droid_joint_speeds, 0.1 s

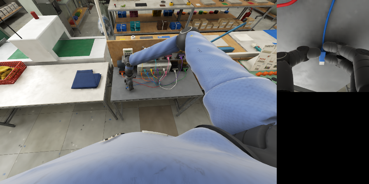R joints 83 12 -120 86 -52 -2 -43, 722 67 5, -4 12 -99, -89 -45 -2, 5, tips 0 -16 158, 15 9 160, -15 14 160. Torso joints 878. Base. Camera 127 -8 878, 52 -3 -85, -6 -100 0

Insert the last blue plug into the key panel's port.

[0.11, 0.03, 0.07, 0.14, -0.12, 0.00, 0.31, 1.00, 0.000, 0.000, 0.000, 0.000, 0.000, 0.000, 0.000, 0.000, 0.000, 0.004, 0.000, 0.000, 0.00]
